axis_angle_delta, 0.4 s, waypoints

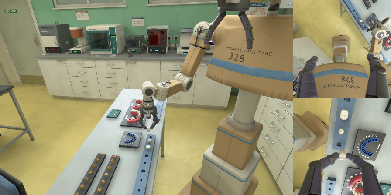R 385 -346 96, 1 0 -100, 73 -68 1, 16, tips 0 -16 145, 0 17 146. L 281 -43 575, 0 0 -100, 0 -100 0, 126, tips 0 75 146, 0 -74 147. Base. Camera 880 218 679, -58 -67 -46, -75 67 -3

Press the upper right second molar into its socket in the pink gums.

right position: -0.7 -8.3 0.8; rotation: 0.01 0.00 1.00 34.9; gripper: 0.1; thumb: 0.0 2.5 -1.4; index: 0.0 -4.0 -2.4
left position: 0.0 0.0 0.0
base: 0.0 0.0 0.0
